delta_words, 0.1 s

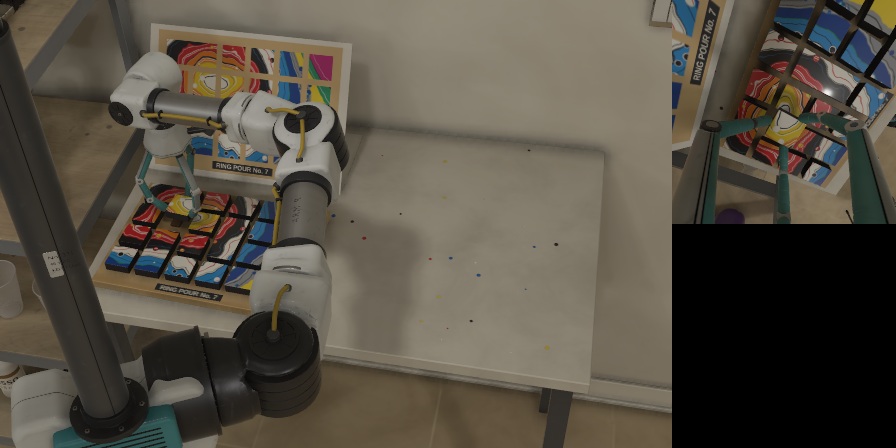R -368 1279 1371, 0 100 0, -34 0 -94, 48, tips 0 -27 199, 28 16 199, -28 15 199. Base. Camera 1356, -4 70 71, 100 6 0

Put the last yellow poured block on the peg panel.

R left 20 down 19 away 9 ccw 4 close 15t500501500i489499498m511499498
